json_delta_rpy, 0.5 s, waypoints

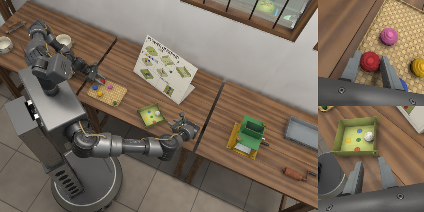R 604 -210 117, -6 74 -67, 100 8 0, 28. L 392 342 27, 51 -46 -73, -67 -74 0, 36. Base. Camera 24 -808 1768, 30 39 -87, 84 -53 5

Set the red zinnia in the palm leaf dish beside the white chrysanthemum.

{"right": {"position": {"x": -0.1, "y": 0.0, "z": 0.2}}, "left": {"position": {"x": 19.7, "y": -55.3, "z": 45.3}, "rotation": {"roll": 0.1, "pitch": 0.0, "yaw": -4.9}, "grip": 0.32}, "base": {"forward": -0.1, "left": 0.0, "turn_left": 0.0}}
